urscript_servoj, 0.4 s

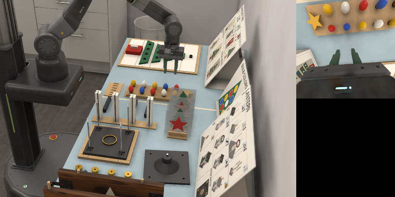R joints -15 46 78 0 55 105, 607 76 78, 0 1 -100, -100 0 0, 36. Torso joints 433. Base. Camera 760 -1529 1041, -13 81 -57, 98 17 2
servoj([-0.2545, 0.8086, 1.3600, 0.0053, 0.9667, 1.8253])
rq_move(172)
set_torso([0.433])
set_base([0.000, 0.000, 0.0000])

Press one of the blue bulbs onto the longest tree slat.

servoj([-0.1337, 0.7858, 1.4014, 0.0006, 0.9508, 1.7074])
set_base([0.000, 0.000, 0.0001])
